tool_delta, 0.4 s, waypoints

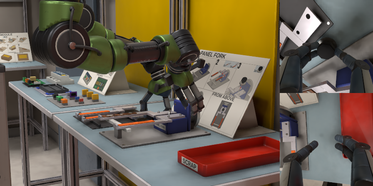R 148 288 1321, 32 88 34, 47 17 -87, 40, tips 0 -29 145, 12 28 147, -12 28 147. L 46 405 1685, -24 97 7, 89 24 -39, 34, tips 0 26 144, 12 -25 146, -12 -25 146. Base. Camera 439, 0 18 98, 100 1 0

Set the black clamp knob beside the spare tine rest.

R491445511496490500501t500500500i500500499m500500499 L499501502500500500506t500504500i500496500m500496500 B500500500
